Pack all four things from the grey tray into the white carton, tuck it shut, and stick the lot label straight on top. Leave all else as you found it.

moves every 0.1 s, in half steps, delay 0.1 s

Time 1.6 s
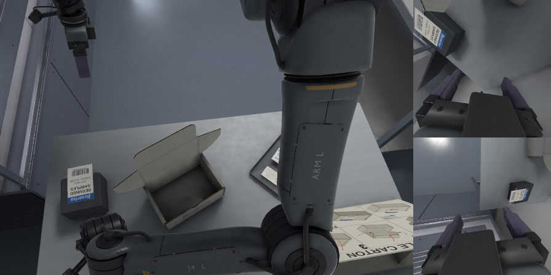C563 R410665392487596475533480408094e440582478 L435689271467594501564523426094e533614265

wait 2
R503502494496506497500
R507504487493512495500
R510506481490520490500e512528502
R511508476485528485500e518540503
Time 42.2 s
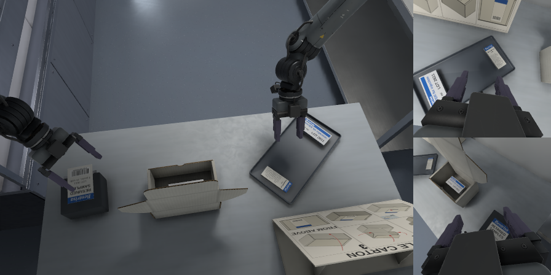C563 R420683317555577467449500414094e358617409 L567710358512579439402499479063e600592411

L578530562500446500500
L576530560500446500500e491512517
L561524549500456500500
L540516534502470500500
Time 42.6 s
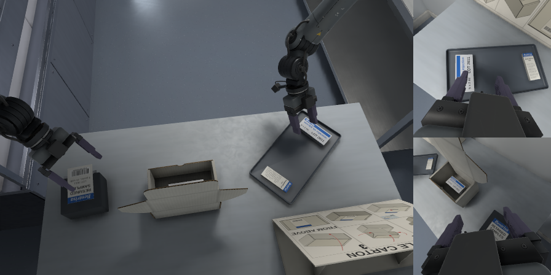C563 R420683317555577467449500414094e358617409 L585717372536578450419499441063e597596417

L523510521502482498500
L510504505500492498500
hold
hold
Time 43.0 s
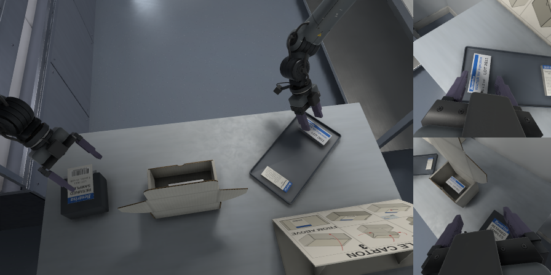C563 R420683317555577467449500414094e358617409 L591720376544578456430500429063e596597418

L502508498
L508518496502498502500
L514528491
L519536485
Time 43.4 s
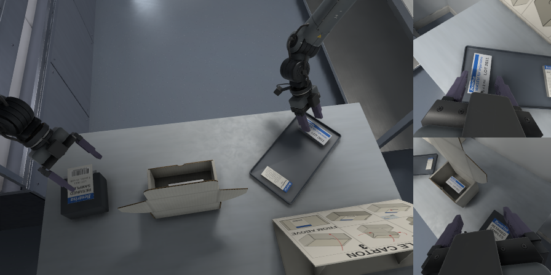C563 R420683317555577467449500414094e358617409 L592722376544579457430500428063e595598418

L519536483
L517530485
L513520489
L506512494
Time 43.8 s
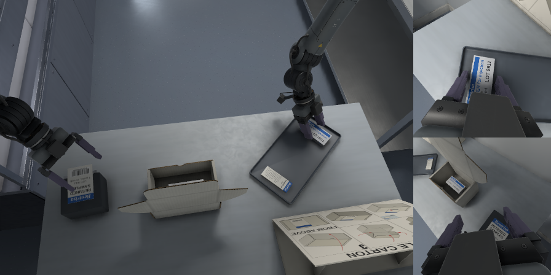C563 R420683317555577467449500414094e358617409 L596729373544579457430500428063e592603418

L502504498
hold
hold
hold
L500502500500498500483
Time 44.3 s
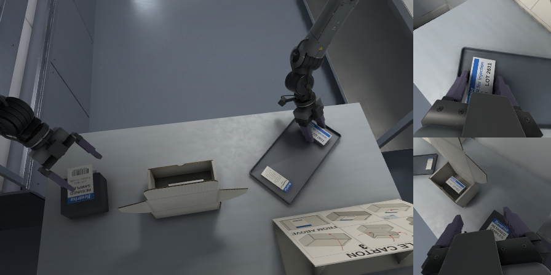C563 R420683317555577467449500414094e358617409 L597731372544579457431500428063e591604417

hold
L500500500500500500500
hold
hold
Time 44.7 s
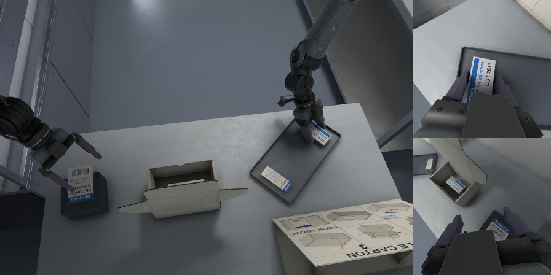C563 R420683317555577467449500414094e358617409 L597731372544579458431500428063e591604417

hold
L498498500
L500490500500500500493
L500478498500500500504
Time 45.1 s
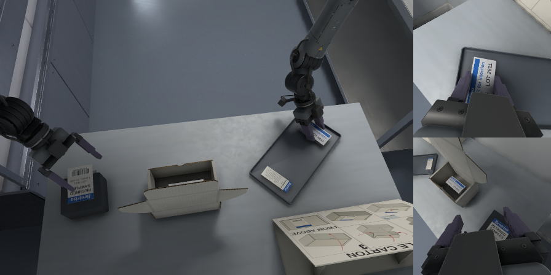C563 R420683317555577467449500414094e358617409 L597731372544579458431500428051e591604417

L494466494500504500500
L483456487500512500500
L466456474500524500500
L452462463498536500500
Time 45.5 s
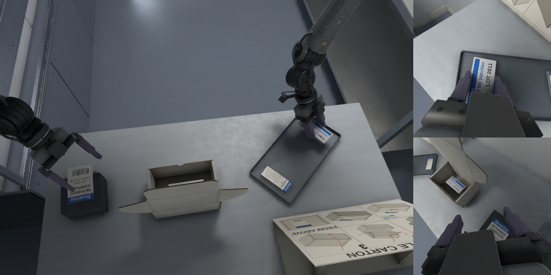C563 R420683317555577467449500414094e358617409 L595723370542579456428500431051e595598417

L439466455498544500500e515480475
L433468452500548500500
L433468450500548500500
L431470454500548500500
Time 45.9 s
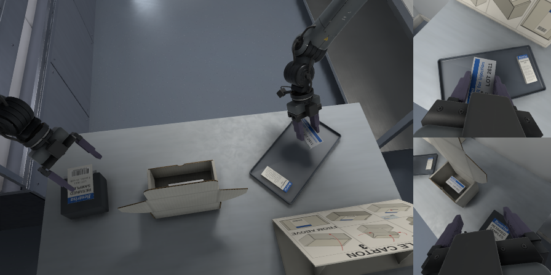C563 R420683317555577467449500414094e358617409 L582715361527579445410500457051e599593412

L431472454500550500500
L431476452498550502500
L431482454500548502500
L431486458500548500500
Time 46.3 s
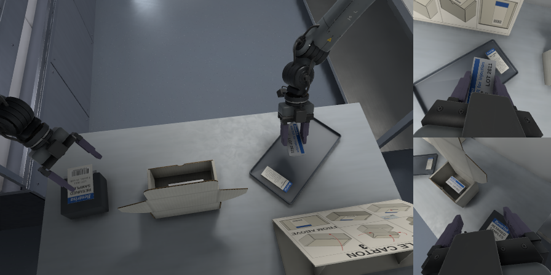C563 R420683317555577467449500414094e358617409 L567709351504579438400500493051e601590407

L431488456500548500500
L431490458500550502500
L431490458500550502500
L433492458500548500500
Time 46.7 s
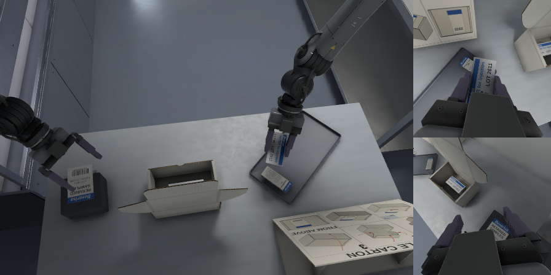C563 R420683317555577467449500414094e358617409 L551707342481579441405500530051e601589402

L431492458500548500500
L432490460502548500500
L434490460502548500500e485506453
L434492460500548500500
